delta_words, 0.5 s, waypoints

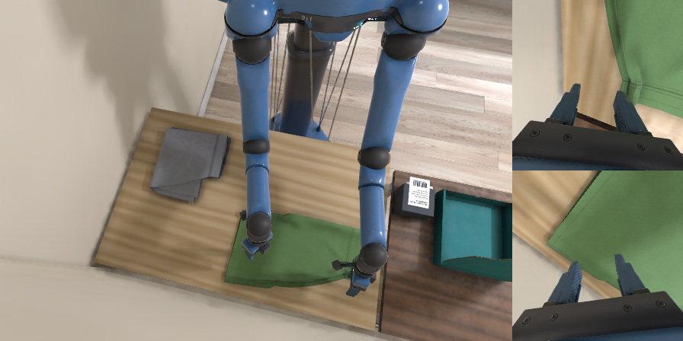R -21 1172 109, -6 97 -24, 73 20 65, 54. L 312 1196 -7, -9 92 -38, 27 38 88, 54. Base. Camera 1280, -2 94 33, 100 2 0

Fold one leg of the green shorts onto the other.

R right 47 down 10 away 39 tipnear 1 cw 18 tipright 4 open 12 L left 10 up 17 away 4 tipnear 1 cw 19 tipright 8 open 15 B500500500
